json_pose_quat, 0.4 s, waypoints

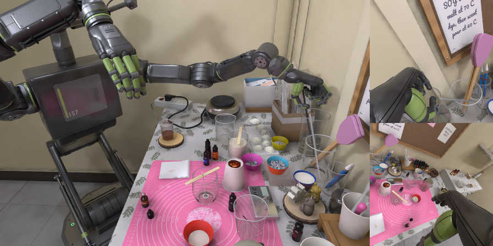R 477 23 350, 0 0 -100, 100 0 0, 96, tips 15 -12 123, 21 106 124, 4 106 125, -13 107 122, -28 104 102. L 697 516 184, 36 -1 -93, -74 -61 -28, 7, tips 17 -31 107, 18 -62 108, 6 -44 71, -10 -42 61, -21 -39 57. Camera 1001 -206 550, -70 52 -49, 62 78 -7
{"right": {"position": [0.477, 0.023, 0.350], "rotation": [0.000, -0.707, -0.708, 0.001], "gripper": 0.096, "thumb": [0.015, -0.012, 0.123], "index": [0.021, 0.106, 0.124], "middle": [0.004, 0.106, 0.125], "ring": [-0.013, 0.107, 0.122], "little": [-0.028, 0.104, 0.102]}, "left": {"position": [0.697, 0.516, 0.184], "rotation": [0.076, -0.880, 0.437, -0.168], "gripper": 0.007, "thumb": [0.017, -0.031, 0.107], "index": [0.018, -0.062, 0.108], "middle": [0.006, -0.044, 0.071], "ring": [-0.010, -0.042, 0.061], "little": [-0.021, -0.039, 0.057]}}

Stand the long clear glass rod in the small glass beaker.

{"left": {"position": [0.696, 0.504, 0.170], "rotation": [0.080, -0.846, 0.504, -0.152], "gripper": 0.010, "thumb": [0.018, -0.029, 0.107], "index": [0.017, -0.066, 0.108], "middle": [0.006, -0.043, 0.074], "ring": [-0.010, -0.041, 0.064], "little": [-0.021, -0.039, 0.060]}}
